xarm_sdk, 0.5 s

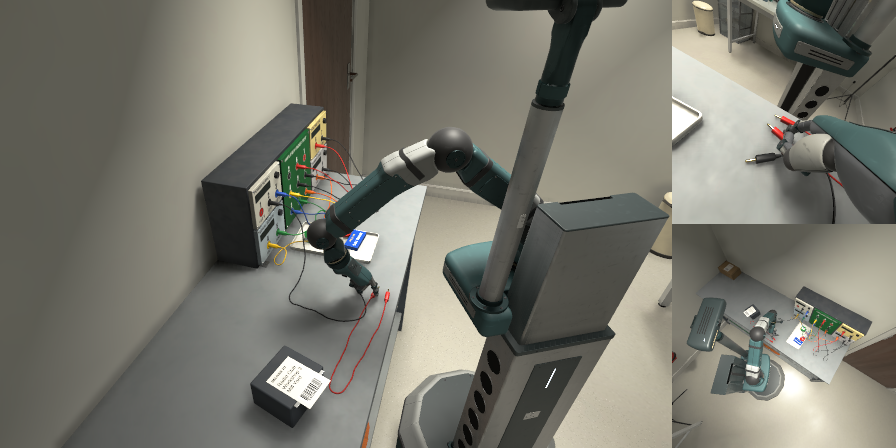R 151 450 28, 32 6 -95, -52 -82 -23, 0, tips 32 78 95, 29 112 121, 5 40 64. Base. Camera -669 672 857, 80 -17 -58, -20 -98 0
arm.set_servo_cartesian([151.3, 450.1, 28.1, -166.4, -13.2, -35.6])
arm.set_gripper_position(0)
arm.move_thumb(32.5, 77.8, 94.5)
arm.move_index(29.4, 112.5, 120.8)
arm.move_middle(5.2, 40.2, 64.0)
base.move(0.0, 0.0, 0.0)

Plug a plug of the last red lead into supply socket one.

arm.set_servo_cartesian([153.7, 453.6, 29.6, -165.9, -13.0, -36.2])
arm.move_thumb(32.4, 78.3, 94.9)
arm.move_index(27.4, 107.4, 121.6)
arm.move_middle(5.2, 40.2, 63.9)
